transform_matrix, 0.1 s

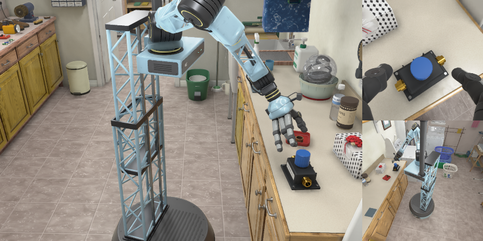R 677 -134 202, 62 -14 -77, -23 -97 -1, 99, tips 0 -62 176, 30 125 157, 0 60 178, -30 124 157. Base. Camera 677 -1508 962, -30 83 -47, 94 33 -2
matrix: 0.747 -0.235 0.622 0.677 -0.188 -0.972 -0.141 -0.134 0.638 -0.012 -0.770 0.202; gripper: 0.099; thumb: 0.000 -0.062 0.176; index: 0.030 0.125 0.157; middle: 0.000 0.060 0.178; ring: -0.030 0.124 0.157
base: 0.000 0.000 0.000

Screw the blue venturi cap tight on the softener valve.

done
